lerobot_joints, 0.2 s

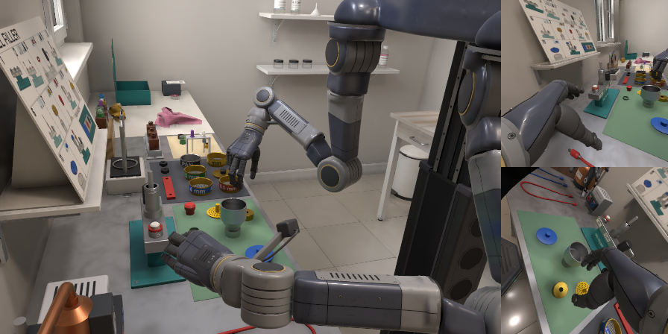R joints 89 2 -28 110 42 -114 -85, 280 -355 130, 1 1 -100, 76 65 1, 60, tips 15 9 124, 24 84 126, 6 84 126, -10 40 66, -22 39 60. L joints 59 38 -83 83 104 -53 -43, 471 46 175, -13 -66 -74, -67 61 -43, 96, tips 15 12 123, 21 -106 124, 4 -106 125, -13 -107 122, -28 -104 102. Torso joints 648. Base. Camera 582 624 619, -28 -87 -40, -96 29 5
{"right_j1.pos": 89.5, "right_j2.pos": 1.9, "right_j3.pos": -27.5, "right_j4.pos": 110.0, "right_j5.pos": 41.9, "right_j6.pos": -114.1, "right_j7.pos": -85.3, "right_grip.pos": 63, "right_thumb_x.pos": 14.7, "right_thumb_y.pos": 8.9, "right_thumb_z.pos": 124.3, "right_index_x.pos": 24.1, "right_index_y.pos": 84.1, "right_index_z.pos": 125.5, "right_middle_x.pos": 5.9, "right_middle_y.pos": 84.2, "right_middle_z.pos": 125.6, "right_ring_x.pos": -9.7, "right_ring_y.pos": 40.2, "right_ring_z.pos": 66.0, "right_little_x.pos": -21.6, "right_little_y.pos": 39.0, "right_little_z.pos": 59.8, "left_j1.pos": 59.4, "left_j2.pos": 37.5, "left_j3.pos": -83.3, "left_j4.pos": 82.5, "left_j5.pos": 103.9, "left_j6.pos": -52.6, "left_j7.pos": -43.4, "left_grip.pos": 100, "left_thumb_x.pos": 15.1, "left_thumb_y.pos": 12.0, "left_thumb_z.pos": 123.1, "left_index_x.pos": 21.1, "left_index_y.pos": -105.7, "left_index_z.pos": 124.2, "left_middle_x.pos": 4.0, "left_middle_y.pos": -106.2, "left_middle_z.pos": 125.3, "left_ring_x.pos": -12.5, "left_ring_y.pos": -106.9, "left_ring_z.pos": 121.5, "left_little_x.pos": -28.1, "left_little_y.pos": -104.4, "left_little_z.pos": 102.2, "t1.pos": 648.1, "forward.pos": 0.0, "left.pos": 0.0, "turn_left.pos": 0.0}

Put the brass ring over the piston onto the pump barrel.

{"right_j1.pos": 90.4, "right_j2.pos": -1.3, "right_j3.pos": -25.4, "right_j4.pos": 104.9, "right_j5.pos": 37.8, "right_j6.pos": -110.1, "right_j7.pos": -93.9, "right_grip.pos": 63, "right_thumb_x.pos": 14.5, "right_thumb_y.pos": 8.9, "right_thumb_z.pos": 124.2, "right_index_x.pos": 24.0, "right_index_y.pos": 84.3, "right_index_z.pos": 125.5, "right_middle_x.pos": 5.9, "right_middle_y.pos": 84.3, "right_middle_z.pos": 125.6, "right_ring_x.pos": -9.7, "right_ring_y.pos": 40.2, "right_ring_z.pos": 66.0, "right_little_x.pos": -21.3, "right_little_y.pos": 38.8, "right_little_z.pos": 59.1, "left_j1.pos": 59.3, "left_j2.pos": 37.5, "left_j3.pos": -83.3, "left_j4.pos": 82.5, "left_j5.pos": 103.9, "left_j6.pos": -52.6, "left_j7.pos": -43.4, "left_grip.pos": 100, "left_thumb_x.pos": 15.1, "left_thumb_y.pos": 12.0, "left_thumb_z.pos": 123.1, "left_index_x.pos": 21.1, "left_index_y.pos": -105.6, "left_index_z.pos": 124.2, "left_middle_x.pos": 4.0, "left_middle_y.pos": -106.2, "left_middle_z.pos": 125.3, "left_ring_x.pos": -12.5, "left_ring_y.pos": -106.9, "left_ring_z.pos": 121.5, "left_little_x.pos": -28.1, "left_little_y.pos": -104.4, "left_little_z.pos": 102.2, "t1.pos": 648.2, "forward.pos": 0.0, "left.pos": 0.0, "turn_left.pos": 0.0}
